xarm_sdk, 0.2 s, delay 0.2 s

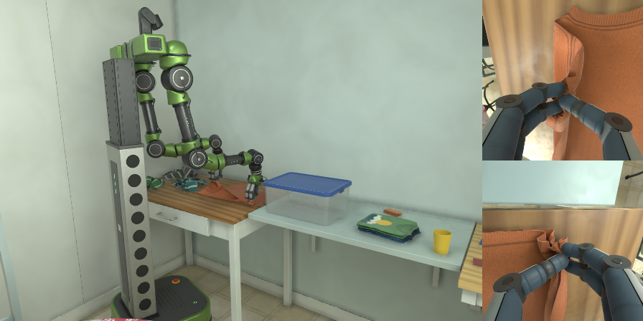R 462 -242 813, -39 -13 -91, -82 -40 40, 0, tips 0 -2 139, 12 7 144, -12 8 145. L 405 56 869, -39 -12 -91, 89 22 -41, 0, tips 0 3 140, 12 -6 144, -12 -5 143. Base. Camera -574 -1734 1400, 54 82 -20, 83 -55 -2
right.set_servo_cartesian([461.5, -242.0, 813.5, 156.1, 3.1, -65.2])
right.set_gripper_position(0)
right.move_thumb(0.0, -1.9, 138.9)
right.move_index(11.5, 7.3, 144.0)
right.move_middle(-11.5, 7.8, 144.6)
left.set_servo_cartesian([404.9, 55.9, 869.3, -156.1, 1.5, 104.6])
left.set_gripper_position(0)
left.move_thumb(0.0, 3.5, 140.2)
left.move_index(11.5, -6.2, 144.0)
left.move_middle(-11.5, -5.0, 143.4)
base.move(0.0, 0.0, 0.0)

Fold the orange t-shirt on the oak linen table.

right.set_servo_cartesian([466.5, -241.2, 809.2, 150.7, 3.4, -65.4])
right.move_thumb(0.0, 24.5, 119.6)
right.move_index(11.5, -19.6, 127.7)
right.move_middle(-11.5, -20.4, 127.3)
left.set_servo_cartesian([429.7, 63.4, 843.8, -150.9, 1.9, 104.7])
left.move_thumb(0.0, -26.0, 117.7)
left.move_index(11.5, 20.9, 127.4)
left.move_middle(-11.5, 20.4, 127.9)
base.move(0.2, 0.1, 0.0)
